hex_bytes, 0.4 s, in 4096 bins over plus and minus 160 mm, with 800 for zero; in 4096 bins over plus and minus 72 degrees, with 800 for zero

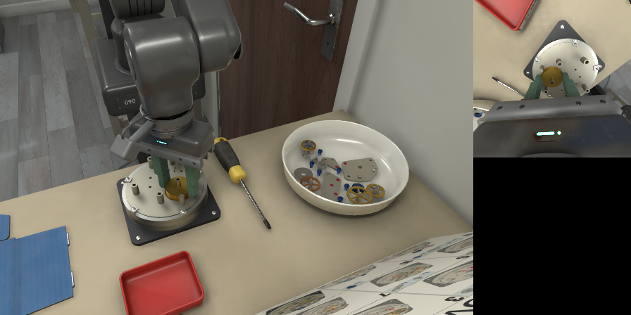R -89 433 396, 0 100 0, -93 0 37, 41. Camera 485, 0 69 73, 100 -1 0

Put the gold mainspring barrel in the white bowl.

8028017C3800800800FD6
